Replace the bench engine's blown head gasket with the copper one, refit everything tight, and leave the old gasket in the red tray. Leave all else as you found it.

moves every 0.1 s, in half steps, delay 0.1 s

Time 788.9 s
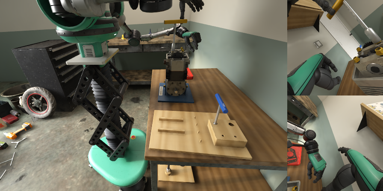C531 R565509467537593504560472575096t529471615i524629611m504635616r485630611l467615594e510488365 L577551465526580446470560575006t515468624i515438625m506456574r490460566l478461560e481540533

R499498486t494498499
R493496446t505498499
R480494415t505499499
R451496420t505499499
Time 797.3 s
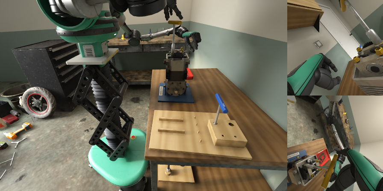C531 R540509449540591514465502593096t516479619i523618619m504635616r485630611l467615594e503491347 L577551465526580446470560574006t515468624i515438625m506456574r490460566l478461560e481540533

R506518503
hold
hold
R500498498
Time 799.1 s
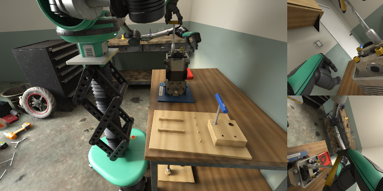C531 R541513450539591515463501593096t520492621i523618619m503621623r485630611l467615594e503493348 L577551465526580446470560574006t515468624i515438625m506456574r490460566l478461560e481540533

hold
hold
R502500498500500500500
R504500496502504500500
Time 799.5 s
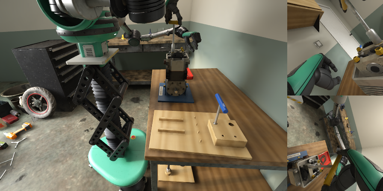C531 R541513450539591515463501593096t524492620i523618619m503621623r485630611l467615594e503493348 L577551465526580446470560574006t515468624i515438625m506456574r490460566l478461560e481540533

R502500496502520500500
R498500498500536500500
R494498501500548500500
R494498501500550500500
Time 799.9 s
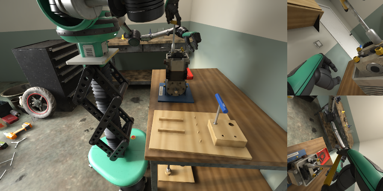C531 R541513449541591509478500598096t524492620i523618619m503621623r485630611l467615594e502492346 L577551465526580446470560574006t515468624i515438625m506456574r490460566l478461560e481540533

R496498500500550500500
R498498500500550500500e505472506
R496500502500550500500
R496500502498550500500
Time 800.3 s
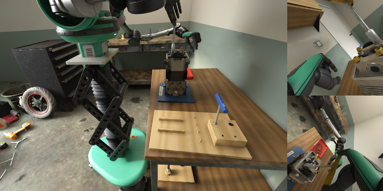C531 R541513449542591495513499599096t524492620i523618619m504621623r485630611l467615594e502488346 L577551465526580446470560574006t515468624i515438625m506456574r490460566l478461560e481540533

R496500504498550502500
R496502504498550502500
R496502502500542500500
R498502502500530500500
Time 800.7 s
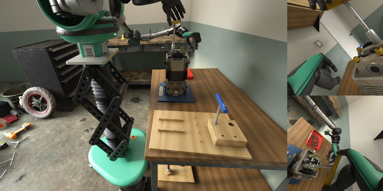C531 R540513449537591481545500590096t523492620i523618619m504621623r485630611l467615594e505484352 L577551465526580446470560574006t515468624i515438625m506456574r490460566l478461560e481540533

hold
R500502498498506502500
hold
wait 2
R500502500498514500500
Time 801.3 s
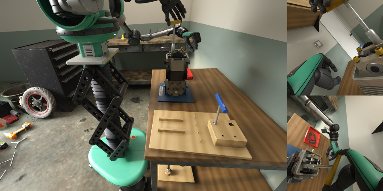C531 R540513449535591478552500585096t521492620i523618619m505621623r485630611l467615594e507483354 L577551465526580446470560574006t515468624i515438625m506456574r490460566l478461560e481540533

R500502502498526502500
R500500504498534502500t507514501i499499500
R500500502498534502500t512514501i497499500e511482533
R500500502498528500500t515514501i496498501
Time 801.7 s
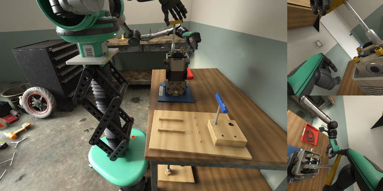C531 R539513449532591474562500578096t521492620i524618619m506621623r485630611l467615594e508482358 L577551465526580446470560574006t515468624i515438625m506456574r490460566l478461560e481540533

R500500500500522500500t514514501i495498501
Rt508513501i494498501
R502502498500508502500t501513502m500484505
Rt495504501i497500500m500487503
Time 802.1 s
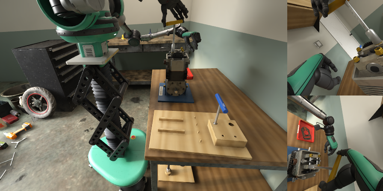C531 R539513450528591470573500569096t535503621i519617619m505614625r485630611l467615594e509480362 L577551465526580446470560574006t515468624i515438625m506456574r490460566l478461560e481540533

Rt493502501i502500500m500485503
Rt494501500i506500500m500484503
Rt487485500i509501499m500516494
Rt489484500i508505498m500520492
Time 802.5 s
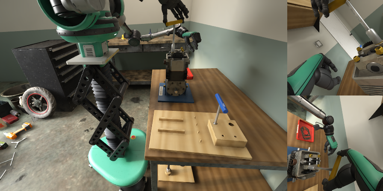C531 R539513450528591469573501568092t528506622i521615620m505611626r485630611l467615594e509480363 L577551465526580446470560574006t515468624i515438625m506456574r490460566l478461560e481540533

Rt484481497i501504498m500520491
R500498500t484485495i496502499m500513493
Rt483488495m500505499
Rt496494498i495499501m500501501
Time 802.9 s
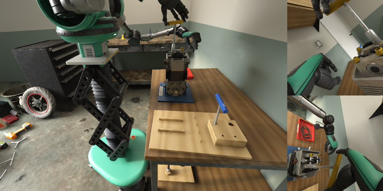C531 R539514449527591469574501568096t511485620i526618619m505634617r485630611l467615594e509480362 L577551465526580446470560574006t515468624i515438625m506456574r490460566l478461560e481540533

Rt504498500m500498502
Rt506499501i497499500m500498501
Rt505500501
Rt502501501i499500500
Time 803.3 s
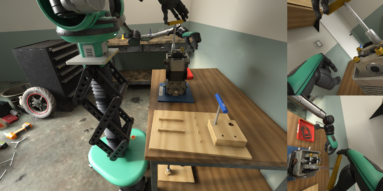C531 R539513450527591469573501568096t509478619i521617619m505634618r485630611l467615594e509480363 L577551465526580446470560574006t515468624i515438625m506456574r490460566l478461560e481540533

Ri500498501
Ri501495502
Ri502494503
Ri503492504
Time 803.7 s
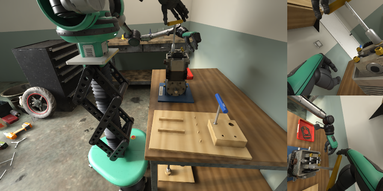C531 R539513450527591469573501568096t511479619i522614620m505634618r485630611l467615594e509480363 L577551465526580446470560574006t515468624i515438625m506456574r490460566l478461560e481540533

R500492498i502492504
R500482498i500496502
R500466500i498508496
R500452500i495515492
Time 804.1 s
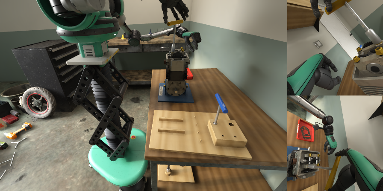C531 R539511449527591469573501568096t511479619i525607624m505634618r485630611l467615594e509479363 L577551465526580446470560574006t515468624i515438625m506456574r490460566l478461560e481540533

R500458500i492512494
Ri497510494
R500496500i502502499m499501499
R500498500i504498502
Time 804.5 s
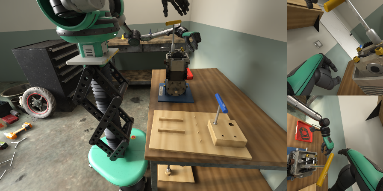C531 R539505450527591469573501568096t511479619i519622616m505634618r485630611l467615594e509476363 L577551465526580446470560574006t515468624i515438625m506456574r490460566l478461560e481540533

hold
hold
Ri501500500
Rt503500500
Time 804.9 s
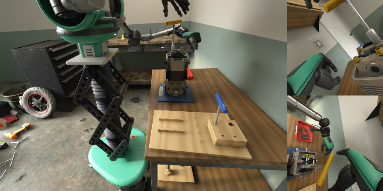C531 R539505450527591469573501568096t511479619i522616619m504635617r485630611l467615594e509476363 L577551465526580446470560574006t515468624i515438625m506456574r490460566l478461560e481540533

Rt504500500
Rt504500500
hold
hold
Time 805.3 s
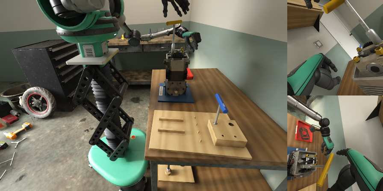C531 R539505450527591469573501568096t515479619i523616620m504635617r485630611l467615594e509476364 L577551465526580446470560574006t515468624i515438625m506456574r490460566l478461560e481540533

hold
hold
hold
hold
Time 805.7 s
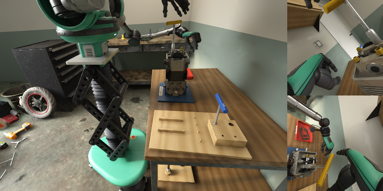C531 R539505450527591469573501568096t515479619i523616620m504635617r485630611l467615594e509476364 L577551465526580446470560574006t515468624i515438625m506456574r490460566l478461560e481540533

hold
R499512506498492502500
R499524510496484504500
R501532510497482506500
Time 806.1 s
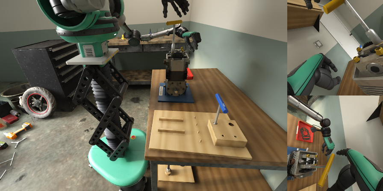C531 R539507451528591469570503572096t515479619i523616620m504635617r485630611l467615594e509477364 L577551465526580446470560574006t515468624i515438625m506456574r490460566l478461560e481540533

R502530504498488504500
R504526498
R503520494
R503512494
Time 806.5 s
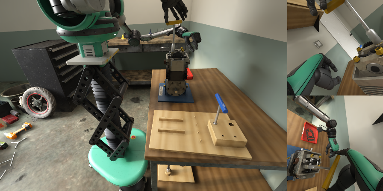C531 R540512451527591470566505575096t515479619i523616620m504635617r485630611l467615594e509480362 L577551465526580446470560574006t515468624i515438625m506456574r490460566l478461560e481540533

hold
hold
hold
Rt500504502m500486506
Rt500516505m500480509
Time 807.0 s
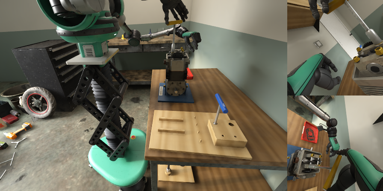C531 R540513450527591470566505575096t515480620i523616620m504631619r485630611l467615594e509481362 L577551465526580446470560574006t515468624i515438625m506456574r490460566l478461560e481540533

Rt499519505m500481508
Rt497516502m500486504
Rt503511501m500482505
Rt502509501m500481505
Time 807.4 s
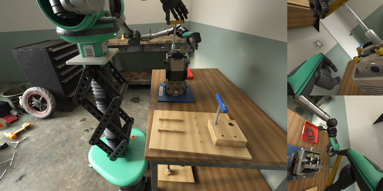C531 R540513450527591470566505575096t516490622i523616620m504621624r485630611l467615594e509481362 L577551465526580446470560574006t515468624i515438625m506456574r490460566l478461560e481540533

hold
Rt501508501m500484504
Rt502509502
Rm501486504
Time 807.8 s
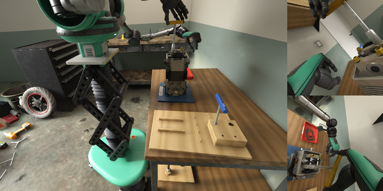C531 R540513451528591471566504575096t519489621i523616620m503618624r485630611l467615594e509481362 L577551465526580446470560574006t515468624i515438625m506456574r490460566l478461560e481540533

hold
hold
R496500500500500498500
R492500501499502494500e500492500
R492500501499516494500e503486514 Le500500500
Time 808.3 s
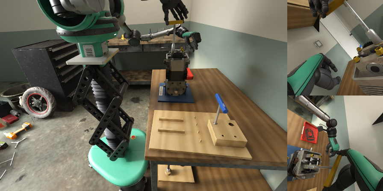C531 R540513451530591471566503575096t520488621i523616620m504618625r485630611l467615594e509480361 L577551465526580446470560574006t515468624i515438625m506456574r490460566l478461560e481541533

R498502500500530498500e507484532
R502500502500534500500
R502502500500526500500
R502500498500516500500t512510502i497501499
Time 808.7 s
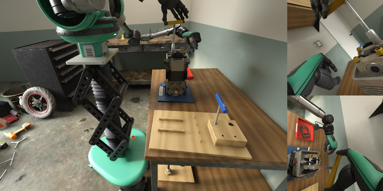C531 R539513451526591466578502563096t516488621i524617619m506618625r485630611l467615594e510478366 L577551465526580446470560574006t515468624i515438625m506456574r490460566l478461560e481541533

Rt519509502i495503498
Rt521510501i494507496
Rt511507500i493508495
Rt495502500i501501499m500493501
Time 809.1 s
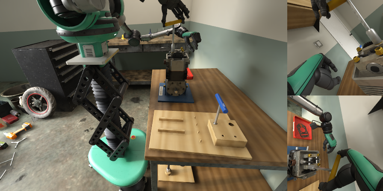C531 R540513450525591465580502560096t535496622i519621617m505606628r485630611l467615594e510478367 L577551465526580446470560574006t515468624i515438625m506456574r490460566l478461560e481541533

Rt489501501i504496502m500495500
Rt490501501i506493504m500496500
R496500502t493501501i507497502
Rt488504500i507503499m500494501
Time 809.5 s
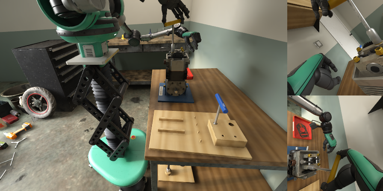C531 R539513451524591465580502560095t527497623i522615620m504600628r485630611l467615594e510478367 L577551465526580446470560574006t515468624i515438625m506456574r490460566l478461560e481541533

Rt485506499i505507496m500491501
Rt485506497i499505497m501488501
Rt487506497i496501499m502487500
Rt488505498i495499501
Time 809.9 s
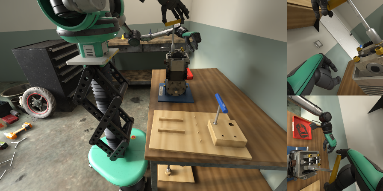C531 R539514451524591465581501559094t520500621i526618618m502599628r485630611l467615594e510478367 L577551465526580446470560574006t515468624i515438625m506456574r490460566l478461560e481541533

Rt493487500m500515498
Rt493484499m500521496
Rt493486499m503521495
Rt496490498m504520492
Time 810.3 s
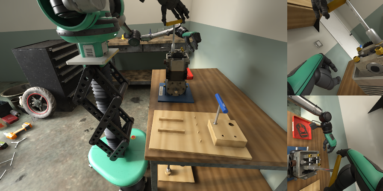C531 R539514451524591465581501559096t515488621i523618619m502615625r485630611l467615594e510478368 L577551465526580446470560574006t515468624i515438625m506456574r490460566l478461560e481541533

Rt500493499m501518491
Rt503492497m499512494
Rt503497499m498505498
Rt502500501m499501501
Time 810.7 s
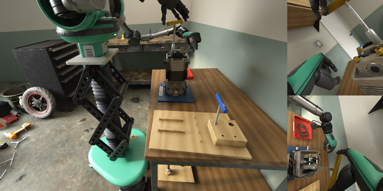C531 R539513451524591465580502560096t515478618i523618619m504635617r485630611l467615594e510478367 L577551465526580446470560574006t515468624i515438625m506456574r490460566l478461560e481541533

hold
Rm500499500
Rm501500499
hold
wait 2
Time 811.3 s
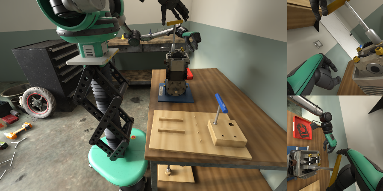C531 R539513451524591465580502560096t516479620i523618619m504635617r485630611l467615594e510478367 L577551465526580446470560574006t515468624i515438625m506456574r490460566l478461560e481541533

hold
R500500498
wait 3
R500490500
R500478500
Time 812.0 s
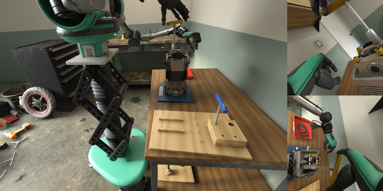C531 R539513451524591465580502560096t516479620i523618619m504635617r485630611l467615594e510478367 L577551465526580446470560574006t515468624i515438625m506456574r490460566l478461560e481541533

R500460500
R500450500
R500462500
hold
